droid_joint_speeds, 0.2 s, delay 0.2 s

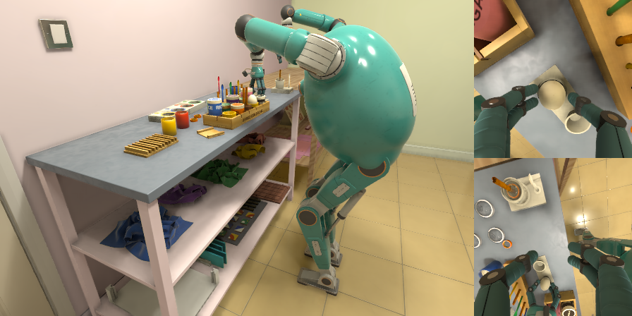R joints 98 107 -47 119 -64 104 53, 372 -363 1043, 0 -1 -100, -99 17 0, 46, tips 0 -32 146, 12 31 147, -12 31 147. L joints 135 15 -99 73 -64 72 43, 455 -150 884, 1 1 -100, 80 -60 1, 45, tips 0 32 146, 12 -31 146, -12 -31 147. Torso joints 399. Base. Camera -116 1144 1167, 43 -80 -41, -89 -46 -3

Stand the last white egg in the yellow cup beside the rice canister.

[0.00, 0.00, 0.00, 0.00, 0.00, 0.00, 0.00, 0.63, 0.000, 0.000, 0.000, 0.000, 0.000, 0.000, 0.000, 0.000, 0.000, 0.00, 0.00, 0.00, 0.00, 0.00, 0.00, 0.00, 0.75, 0.000, -0.007, 0.000, 0.000, 0.007, 0.000, 0.000, 0.007, 0.000, 0.000, 0.000, 0.000, 0.00]
